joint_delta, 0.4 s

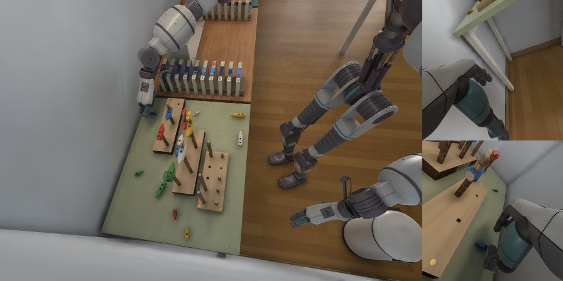R joints 71 47 -75 73 100 -35 -61, 808 -278 804, 24 -2 -97, 43 90 9, 21, tips 24 29 133, 25 87 135, 9 54 93. L joints -32 13 18 121 30 -41 -13, 249 382 652, 0 0 -100, -100 0 0, 119, tips 21 14 152, 30 -130 154, 6 -130 154. Torso joints 531. Base. Camera 618 406 1627, -6 -46 -89, -96 27 -8

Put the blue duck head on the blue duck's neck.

R485485522464533486414501t500499499i499499500m500500500 Lt500500500i500500500m500500500 B500500500
